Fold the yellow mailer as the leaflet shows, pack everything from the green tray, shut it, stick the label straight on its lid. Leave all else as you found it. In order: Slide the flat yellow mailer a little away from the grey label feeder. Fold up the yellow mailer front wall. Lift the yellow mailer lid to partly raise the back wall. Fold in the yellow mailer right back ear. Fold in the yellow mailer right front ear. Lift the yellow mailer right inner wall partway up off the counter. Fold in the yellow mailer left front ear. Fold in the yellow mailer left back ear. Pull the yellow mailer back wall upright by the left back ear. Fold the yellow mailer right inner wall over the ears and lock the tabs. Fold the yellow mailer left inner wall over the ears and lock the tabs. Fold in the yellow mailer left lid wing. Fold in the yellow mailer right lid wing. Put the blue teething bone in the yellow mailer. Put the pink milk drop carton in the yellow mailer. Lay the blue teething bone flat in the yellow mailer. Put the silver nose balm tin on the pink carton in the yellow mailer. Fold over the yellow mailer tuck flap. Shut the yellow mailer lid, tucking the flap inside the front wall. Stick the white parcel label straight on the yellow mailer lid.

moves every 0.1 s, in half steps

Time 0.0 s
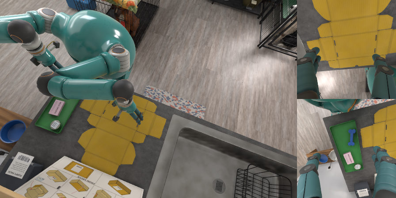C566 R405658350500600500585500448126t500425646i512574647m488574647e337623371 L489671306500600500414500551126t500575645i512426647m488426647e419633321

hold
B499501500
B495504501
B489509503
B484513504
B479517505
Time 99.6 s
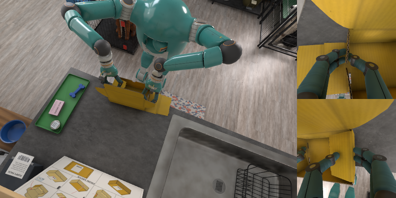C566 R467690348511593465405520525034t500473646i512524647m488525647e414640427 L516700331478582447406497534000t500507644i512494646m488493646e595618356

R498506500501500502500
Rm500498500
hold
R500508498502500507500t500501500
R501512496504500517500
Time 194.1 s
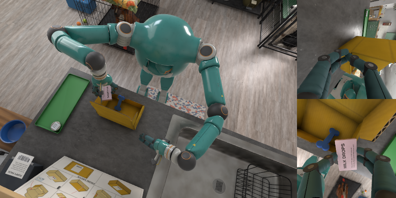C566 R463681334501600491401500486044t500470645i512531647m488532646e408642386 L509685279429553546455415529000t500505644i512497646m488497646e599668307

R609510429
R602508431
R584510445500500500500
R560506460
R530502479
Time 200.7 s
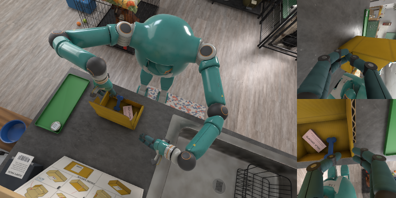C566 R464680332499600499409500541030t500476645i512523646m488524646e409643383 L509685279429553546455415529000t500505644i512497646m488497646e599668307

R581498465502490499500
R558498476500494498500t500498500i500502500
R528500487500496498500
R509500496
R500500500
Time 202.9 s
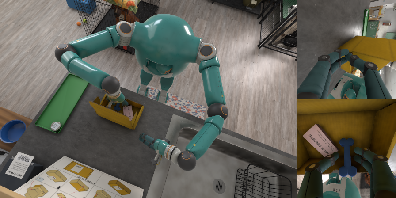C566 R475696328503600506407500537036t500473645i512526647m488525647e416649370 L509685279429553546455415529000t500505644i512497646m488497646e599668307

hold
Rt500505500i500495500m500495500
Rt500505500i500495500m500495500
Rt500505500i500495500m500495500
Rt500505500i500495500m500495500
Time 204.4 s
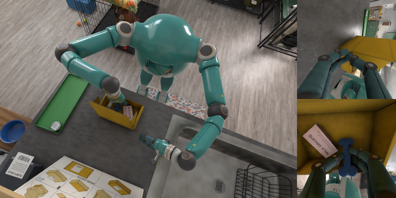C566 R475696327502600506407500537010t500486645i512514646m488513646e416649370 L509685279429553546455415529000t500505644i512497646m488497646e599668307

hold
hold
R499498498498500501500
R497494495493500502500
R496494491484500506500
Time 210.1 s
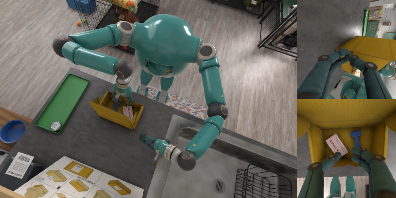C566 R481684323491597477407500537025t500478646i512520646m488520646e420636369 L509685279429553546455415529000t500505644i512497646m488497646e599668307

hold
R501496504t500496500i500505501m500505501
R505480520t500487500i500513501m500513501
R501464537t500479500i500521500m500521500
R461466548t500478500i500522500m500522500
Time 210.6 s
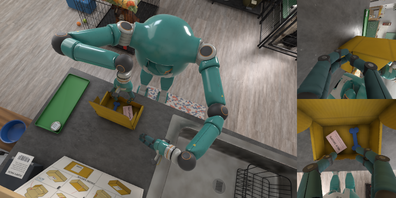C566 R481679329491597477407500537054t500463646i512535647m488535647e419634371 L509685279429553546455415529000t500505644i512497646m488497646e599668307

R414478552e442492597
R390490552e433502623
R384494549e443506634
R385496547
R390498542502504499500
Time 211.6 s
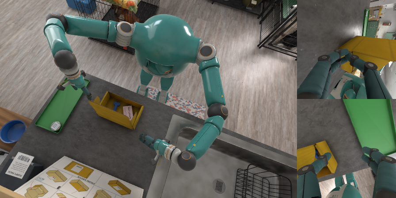C566 R429679332498600493428504570077t500452646i512547647m488546647e403638406 L509685279429553546455415529000t500505644i512497646m488497646e599668307

R429506408511536490500e516506420
R434504403510530492500
R438504402508526494500
R444506411505524495500
R452502422505520497500
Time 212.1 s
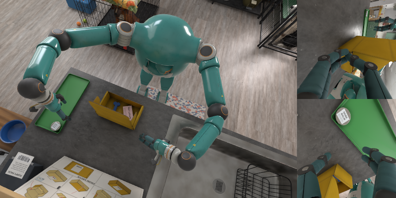C566 R412680309506600501450502586077t500452646i512547647m488546647e410640382 L509685279429553546455415529000t500505644i512497646m488497646e599668307

R458500429505516497500
R464500437502514499500
R473502452502510499500
R487500472
R496498491500502502500
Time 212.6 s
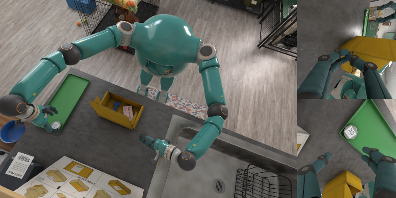C566 R405681297509600504458500591077t500452646i512547647m488546647e424641363 L509685279429553546455415529000t500505644i512497646m488497646e599668307

hold
hold
R488514499500496502500t500505500i500495500m500496500
R473530501500494500500
R458548504500490500500t500500499i500500499m500500499
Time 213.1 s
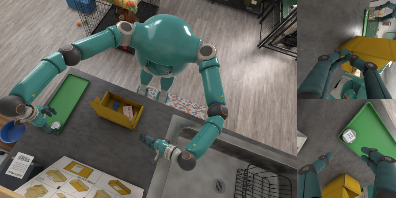C566 R401685297508600504455500590070t500456646i512543647m488544647e424642363 L509685279429553546455415529000t500505644i512497646m488497646e599668307

R451556504500490500500t500508499i500494499m500494499
R462556505500492500500t500501500i500499500m500499500
R477550502500494502500t500509500i500492500m500493500
R487538501t500498500i500501500m500501500
R496524499m500501500
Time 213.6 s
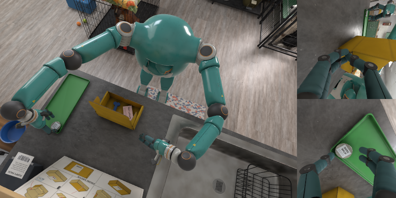C566 R393698298507600504450500587062t500460645i512540646m488540646e423649361 L509685279429553546455415529000t500505644i512497646m488497646e599668307

R500512498i500503500
hold
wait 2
R500502500
R500506500
R500510500
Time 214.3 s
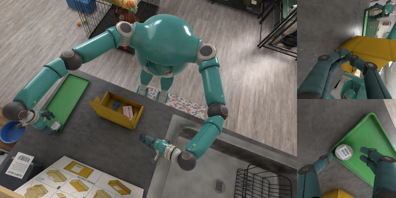C566 R393699298507600504450500587067t500458645i512542646m488542646e423650362 L509685279429553546455415529000t500505644i512497646m488497646e599668307

R500510500
R500510500
R500500500
hold
hold
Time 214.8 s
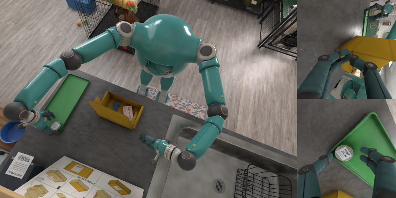C566 R393700298507600504450500587067t500457645i512542646m488542646e422650362 L509685279429553546455415529000t500505644i512497646m488497646e599668307

hold
hold
hold
R497500503
R494500507
R494504509
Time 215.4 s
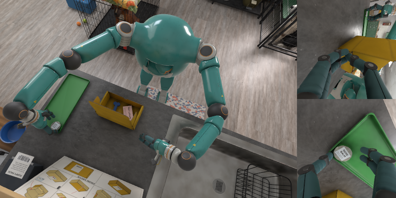C566 R393700299507600504450500587068t500457645i512542646m488542646e422650363 L509685279429553546455415529000t500505644i512497646m488497646e599668307

R496506507
R494508509
R494510509
R490510514
R489510518t500504501
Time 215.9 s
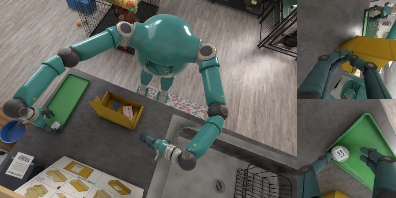C566 R391701301507600504450501587070t500455645i512542646m488542646e419650366 L509685279429553546455415529000t500505644i512497646m488497646e599668307

R489510518t500505501
R493500513t500502500
R496498509t500500499
Rt500499500
R500502500
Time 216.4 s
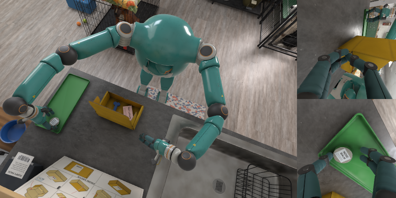C566 R390702304507600504450500587067t500457645i512542646m488542646e416651369 L509685279429553546455415529000t500505644i512497646m488497646e599668307

R503504495
R503504495
hold
hold
R500502498t500504500i500495501m500496500
R503502497497500503500t500505500m500495500
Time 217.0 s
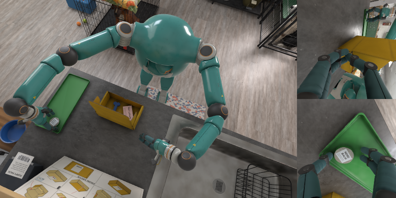C566 R390702303507600504450500587068t500457646i512543646m488541647e417651368 L509685279429553546455415529000t500505644i512497646m488497646e599668307

R503504495496500507500t500505500i500495500m500495500
R503504495498500510500t500505500i500495500m500495500
R504504493498500508500t500505500i500495500m500495500
R503502495499500506500t500505500i500495500m500495500
Rt500505500i500495500m500495500
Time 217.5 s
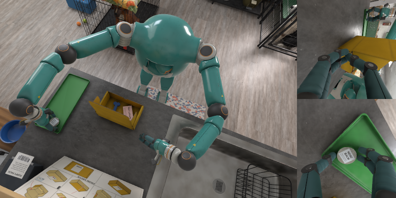C566 R391702302500600502450498587052t500466646i512536647m488534647e415650371 L509685279429553546455415529000t500505644i512497646m488497646e599668307

Rt500505500i500495500m500495500
R498504501500500500500t500505500i500495500m500495500
Rt500505500i500495500m500495500
Rt500501500i500495500m500501500
R498502501i500495500m500501500
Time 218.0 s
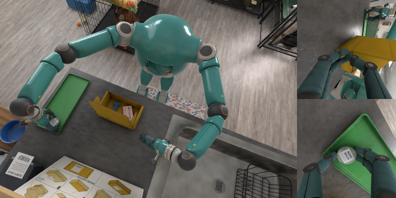C566 R391702302500600502450498587044t500468646i512530647m488530647e415650371 L509685279429553546455415529000t500505644i512497646m488497646e599668307

R498494501i500495500
R500480502i500499500m500499500
R505450503t500506498i500497499m500496499
R514430512t500511497i500494498m500492498
R533444531t500513497i500491498m500490498
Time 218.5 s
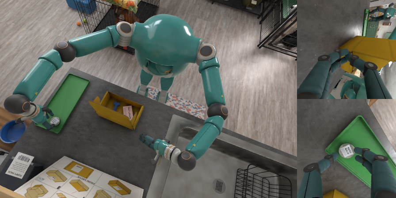C566 R392693303499600502451498587036t500473644i512525646m488528646e415646372 L509685279429553546455415529000t500505644i512497646m488497646e599668307

R553472551500502500500t500501501i500498500m500498500
R549486550t500501502i500498501m500498501
R526494527t500501502i500498501m500498501
Ri500497501m500497501
Rt500504500i500496500m500496500
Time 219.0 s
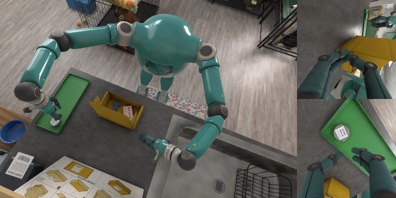C566 R401688311499600502451498587025t500479645i512520646m488522646e409644383 L509685279429553546455415529000t500505644i512497646m488497646e599668307

Rt500505500i500496500m500496500
Rt500505500i500495500m500495500
Rt500505500i500496500m500496500
Rt500505500i500495500m500496500
Rt500505500i500495500m500495500
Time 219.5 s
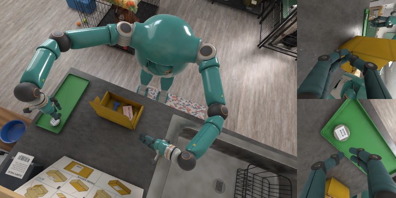C566 R401689311499600502451498587012t500486645i512514646m488516646e409644383 L509685279429553546455415529000t500505644i512497646m488497646e599668307

Rt500505500i500495500
Rt500505500i500495500m500495500
Rt500505500i500495500m500495500
Rt500493500i500506500m500503500
R495504497t500483500i500516500m500513500
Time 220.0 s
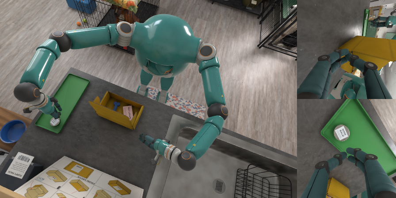C566 R401689311499600502451498587001t500492645i512508647m488511647e409644383 L509685279429553546455415529000t500505644i512497646m488497646e599668307

R490508491t500475500i500524500m500522500
R487514486t500475500i500525500m500524500
R486516484
R482518483501500502500
R482518481t500497500
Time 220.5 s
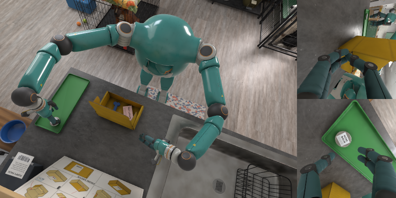C566 R398692308499600502451497587058t500462646i512537647m488537647e411646379 L509685279429553546455415529000t500505644i512497646m488497646e599668307

R482516481
R482516483500498500500
R482518483
R484518483
R492516490
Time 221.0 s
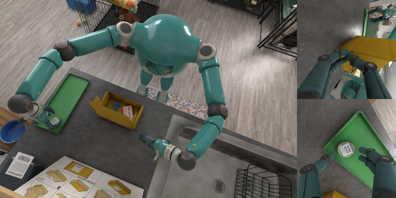C566 R393697303499600503451497587060t500461646i512538647m488538646e414648372 L509685279429553546455415529000t500505644i512497646m488497646e599668307

R497516497
R500518500
R500518500
R500516500
R500516500
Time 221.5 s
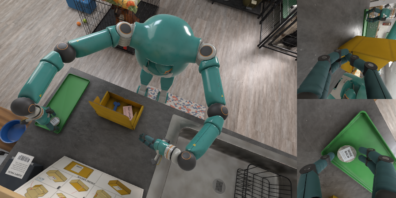C566 R392701303499600503451497587060t500461646i512538647m488538646e414650372 L509685279429553546455415529000t500505644i512497646m488497646e599668307

R500514500
R500512500
R500512500502500500500
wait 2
R500510502t500505500i500495500m500495500
R500508502
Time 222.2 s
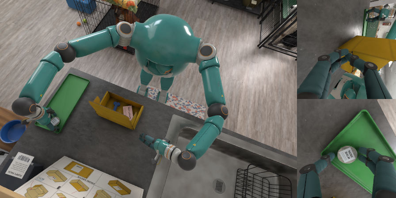C566 R392702303499600502451498587059t500462645i512538647m488538646e413651373 L509685279429553546455415529000t500505644i512497646m488497646e599668307

hold
Rt500505500i500495500m500495500
Ri500495500m500495500
Rt500505500i500495500m500495500
Ri500495500m500495500
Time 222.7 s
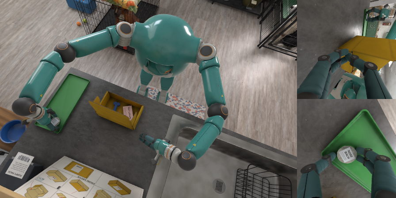C566 R393702302499600502451498587049t500465645i512531647m488531647e413651373 L509685279429553546455415529000t500505644i512497646m488497646e599668307

Rt500505500i500495500m500495500
Ri500495500m500495500
Rt500500501i500495500m500495500
Rt500503500i500498500m500498500
Rt500509499i500496499m500496499
Rt500514497i500493498m500493498
Rt500515496i500491497m500492497
Rt500515497i500490498m500490498
R498506501
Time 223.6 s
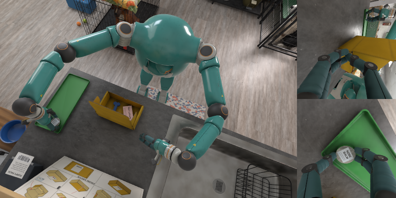C566 R393702302499600502451498587042t500467645i512526646m488526646e413651373 L509685279429553546455415529000t500505644i512497646m488497646e599668307

R498502501i500490498m500490498
R498498501
R498494501
R500490500
R502484500
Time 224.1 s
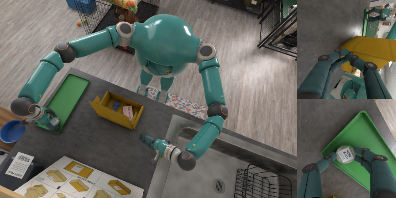C566 R392701303499600503451497587041t500467645i512526647m488526647e414650372 L509685279429553546455415529000t500505644i512497646m488497646e599668307

R500482500
R500482500
R500490500
hold
hold
R500500500
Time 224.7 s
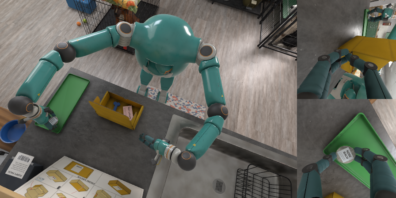C566 R392698303499600503451497587041t500467645i512526647m488526647e414649372 L509685279429553546455415529000t500505644i512497646m488497646e599668307

R500496500
R502480500
R505464505
R527460525
R553464551500502500500
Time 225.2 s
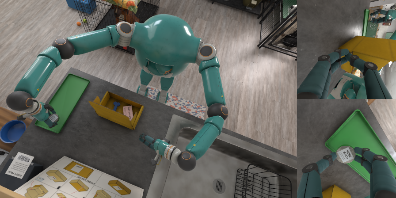C566 R396691306498600503451497587041t500467645i512526647m488526647e413646375 L509685279429553546455415529000t500505644i512497646m488497646e599668307

R569474569
R580484576
R586490578502502499500
R586490576502504499500
R588488574
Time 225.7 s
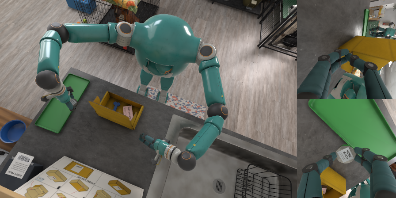C566 R418686326498600503453496588041t500467645i512526647m488526647e405642395 L509685279429553546455415529000t500505644i512497646m488497646e599668307

R591486571500504498500e493480544
R595486563500504498500
R597486556502504499500
R600486544502504499500
R605486527
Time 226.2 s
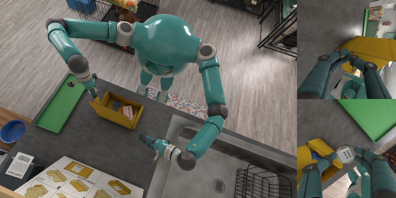C566 R445682340498600503456496590041t500468645i512526647m488526647e404638400 L509685279429553546455415529000t500505644i512497646m488497646e599668307

R605494494500502498500
R601502460e536494406
R597506442e547496398
R596508438e557496399
R596508440e564504401
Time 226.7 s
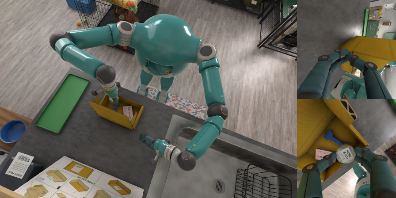C566 R472683328498600503456496590041t500468645i512526647m488526647e415637376 L509685279429553546455415529000t500505644i512497646m488497646e599668307

R593506441e568502412
R574506451
R552504466
R527502484
hold
